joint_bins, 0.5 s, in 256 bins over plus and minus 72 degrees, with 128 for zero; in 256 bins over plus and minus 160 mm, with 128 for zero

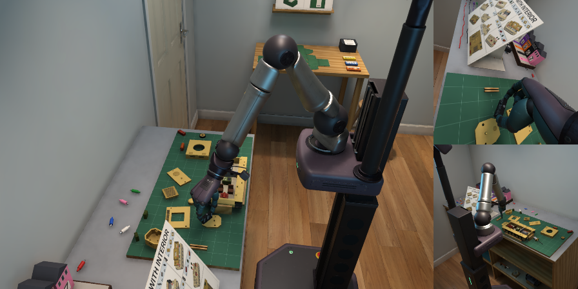R joints -28 40 -3 115 -66 -20 41, 452 266 109, 1 0 -100, 57 82 0, 25, tips 15 19 124, 15 73 125, 7 45 63, -10 42 56, -22 42 51. Torso joints 799. Base. Camera 291 1112 1010, 12 -81 -58, -99 -15 0

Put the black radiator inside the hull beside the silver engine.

133 118 109 148 147 118 119 25 128 128 128 128 128 128 128 128 128 128 128 128 128 128 128 128 128 128 128
